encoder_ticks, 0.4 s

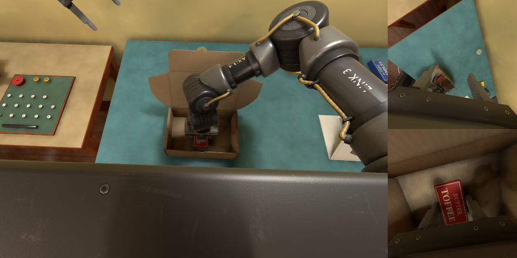R joints 79 -5 -122 103 -65 -23 19, 376 -16 30, 12 -1 -99, -2 -100 1, 62. L joints 123 40 -113 106 -65 19 25, 553 243 389, 19 -23 -95, 69 -65 30, 75. Torso joints 824. Base. Camera 109 2 696, 40 1 -92, 3 -100 0
2952,1987,660,3222,1314,1782,2265,62,3452,2508,767,3256,1308,2268,2335,75,824,0,0,2048

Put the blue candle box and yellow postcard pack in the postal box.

3030,1998,717,3315,1257,1832,2341,62,3452,2508,767,3256,1308,2268,2335,75,824,0,0,2048
